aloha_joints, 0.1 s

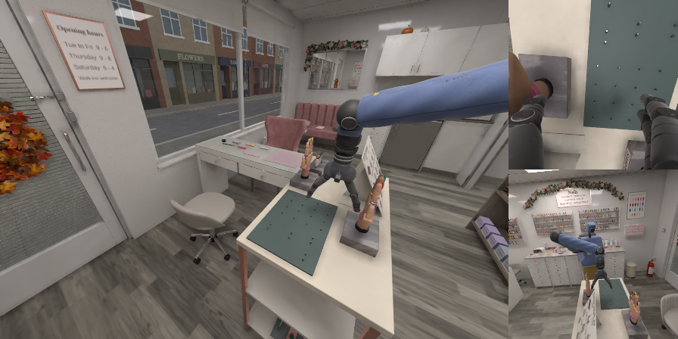R joints 124 22 -122 100 -67 27 88, 780 -83 970, 0 0 -100, 23 97 0, 152, tips 0 -92 177, 15 91 178, -15 91 178. Torso joints 569. Camera 143 27 1413, 83 30 -47, 34 -94 0
[2.165, 0.384, -2.137, 1.750, -1.162, 0.474, 1.540, 1.00, 0.000, -0.092, 0.177, 0.015, 0.091, 0.178, -0.015, 0.091, 0.178, 0.569]

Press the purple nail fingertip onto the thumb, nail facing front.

[2.166, 0.393, -2.138, 1.759, -1.163, 0.470, 1.538, 1.00, 0.000, -0.092, 0.177, 0.015, 0.090, 0.178, -0.015, 0.090, 0.178, 0.569]
